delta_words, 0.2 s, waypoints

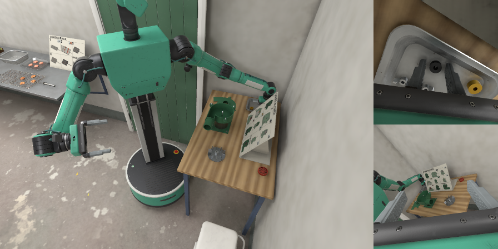R -325 617 544, 95 12 29, 22 40 -89, 110. L 577 1134 1248, -1 100 -1, -100 -1 1, 34. Base. Camera 1151, -1 72 70, 100 2 0

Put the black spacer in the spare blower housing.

R right 0 tipaway 0 L up 1 away 1 tipaway 0 close 34 B500500499
